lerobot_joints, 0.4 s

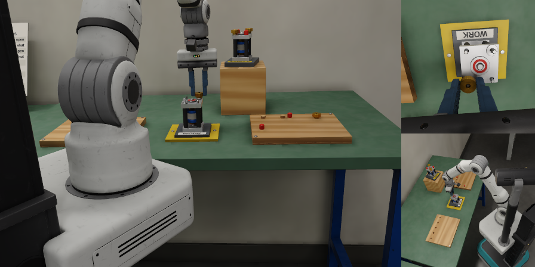R joints -21 28 107 0 46 166, 534 184 123, 0 0 -100, -58 81 0, 24. Torso joints 522. Base. Camera -334 -542 383, 72 61 -33, 63 -78 -4
{"j1.pos": -21.2, "j2.pos": 27.7, "j3.pos": 106.8, "j4.pos": -0.1, "j5.pos": 45.7, "j6.pos": 165.6, "grip.pos": 21, "t1.pos": 522.5, "forward.pos": 0.0, "left.pos": 0.0, "turn_left.pos": 0.0}

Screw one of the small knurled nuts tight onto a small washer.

{"j1.pos": -21.2, "j2.pos": 27.7, "j3.pos": 106.9, "j4.pos": -0.1, "j5.pos": 45.7, "j6.pos": 165.6, "grip.pos": 35, "t1.pos": 522.4, "forward.pos": 0.2, "left.pos": 0.0, "turn_left.pos": 0.0}
